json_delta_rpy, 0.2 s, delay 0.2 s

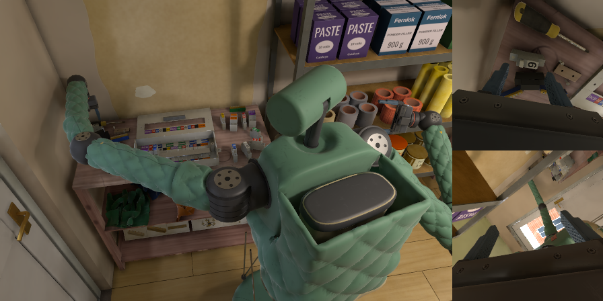R 281 -515 273, 50 86 5, -31 23 -92, 110. L 976 621 110, 1 0 -100, -1 -100 0, 64. Base. Camera -461 454 1139, 66 -26 -71, -38 -92 -2

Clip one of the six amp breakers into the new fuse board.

{"right": {"position": {"x": 0.3, "y": -0.3, "z": -0.2}}, "left": {"position": {"x": -1.0, "y": 0.2, "z": -23.9}, "rotation": {"roll": 0.0, "pitch": -0.1, "yaw": 0.3}, "grip": 0.52}}
